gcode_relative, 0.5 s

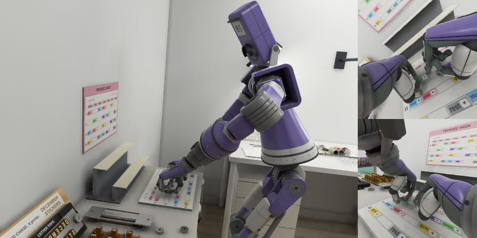R 400 306 38, 21 66 -72, 83 27 49, 0, tips 21 44 80, 17 48 125, 6 43 74, -10 40 66. L 404 356 18, 5 4 -100, -100 -3 -5, 1, tips 18 -34 106, 19 -56 108, 7 -44 68, -10 -41 61. Base. Camera 246 1287 519, 14 -97 -21, -98 -16 8

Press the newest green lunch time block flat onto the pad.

T1 G91 G1 X-0.8 Y15.7 Z-14.8
T2 G91 G1 X-0.1 Y-0.6 Z-10.6 A0.0 B0.0 C-0.9 S0.5
